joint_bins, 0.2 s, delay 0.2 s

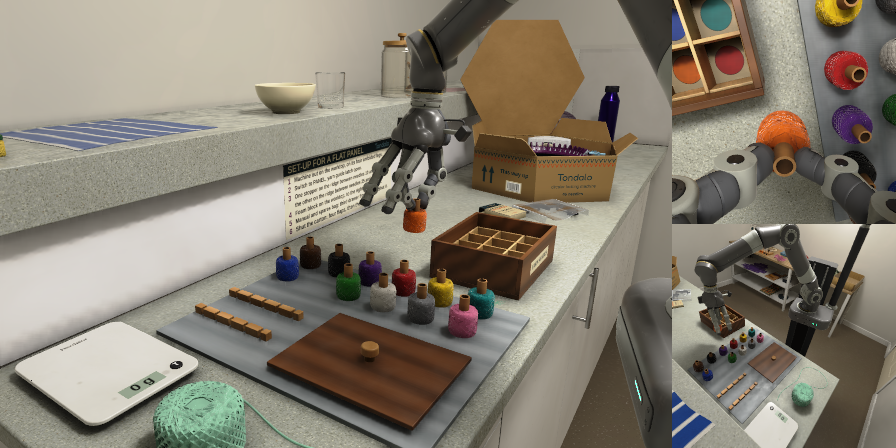R joints 50 31 4 88 -18 73 -127, 482 -416 167, 4 7 -100, 51 86 8, 12, tips 0 -18 176, 30 109 169, 0 16 178, -30 108 169. Torso joints 804. Base. Camera 285 567 442, 33 -89 -31, -94 -35 -1

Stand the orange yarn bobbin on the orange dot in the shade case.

141 129 126 127 128 129 112 0 128 128 128 128 128 128 128 128 128 128 128 128 128 128 128 128
